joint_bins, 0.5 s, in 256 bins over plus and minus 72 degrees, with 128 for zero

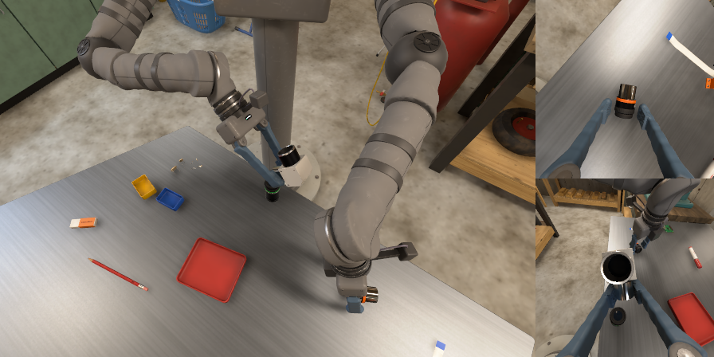R joints 60 26 -70 110 -151 66 -11, 554 96 147, 44 65 -63, 89 -38 23, 24. L joints 79 16 -90 38 -140 95 -88, 742 279 31, 14 26 -95, 99 5 15, 51. Camera 857 132 662, -49 -11 -87, -16 99 -3

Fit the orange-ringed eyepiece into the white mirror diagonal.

128 128 128 128 128 128 128 0 128 127 128 126 128 127 127 23
